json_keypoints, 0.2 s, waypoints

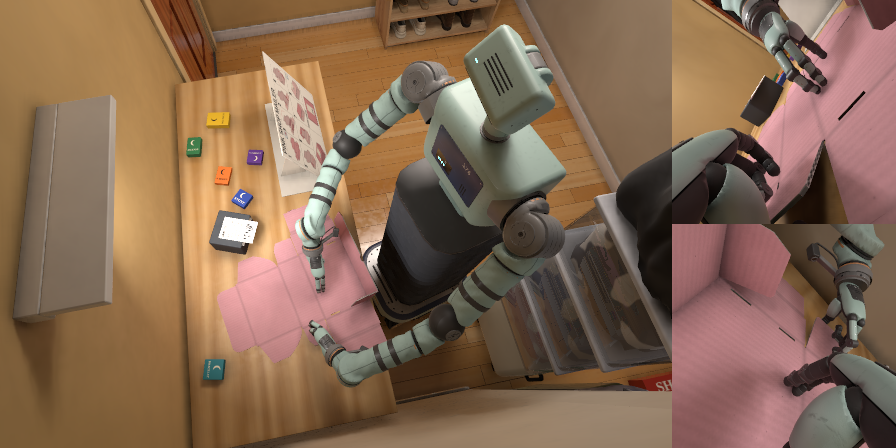R 465 -1 13, 1 2 -100, 33 94 2, 81, tips 13 -7 103, 18 89 104, 4 89 105. L 553 170 10, 24 -27 -93, -19 93 -32, 28, tips 13 -11 91, 13 -68 91, 5 -36 62. Base. Camera 539 344 1300, -14 -35 -93, -90 43 -2
{"right": {"points": [463.0, -2.8, 133.1, 447.9, -48.1, 12.0, 481.6, 46.7, 14.2], "thumb": [13.3, -6.8, 102.7], "index": [17.8, 89.2, 104.2], "middle": [3.7, 89.2, 104.9]}, "left": {"points": [524.5, 202.2, 121.8, 548.3, 192.3, 2.1, 557.5, 147.3, 17.5], "thumb": [13.0, -11.0, 90.5], "index": [13.1, -67.8, 91.2], "middle": [4.9, -36.5, 62.4]}, "base": [0.0, 0.0, 0.000]}

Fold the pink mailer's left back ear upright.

{"right": {"points": [463.5, -2.6, 121.0, 447.1, -49.8, 0.9, 480.7, 44.7, 1.1], "thumb": [12.9, -5.6, 103.1], "index": [17.8, 89.0, 104.3], "middle": [3.4, 86.1, 106.6]}, "left": {"points": [525.2, 191.6, 123.7, 548.8, 181.7, 4.0, 558.0, 136.8, 19.2], "thumb": [12.8, -11.0, 90.6], "index": [13.0, -67.9, 91.2], "middle": [4.9, -36.5, 62.7]}, "base": [0.2, 0.0, 0.000]}
